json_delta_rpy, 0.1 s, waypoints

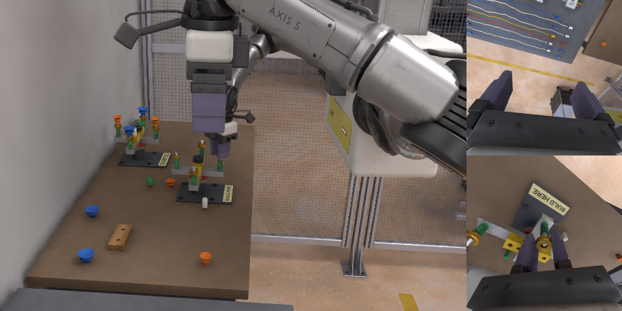R 346 -330 996, 0 0 -100, -61 79 0, 24. L 380 440 1387, 0 0 -100, 0 -100 0, 94. Base. Camera 379 1058 1592, -5 -92 -40, -100 4 4

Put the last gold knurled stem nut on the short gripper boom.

{"right": {"position": {"x": 0.0, "y": 0.0, "z": -10.0}, "rotation": {"roll": 0.0, "pitch": 0.0, "yaw": -3.0}, "grip": 0.00}, "left": {"position": {"x": -0.2, "y": 0.1, "z": -0.8}}, "base": {"forward": 0.0, "left": -0.1, "turn_left": 0.0}}
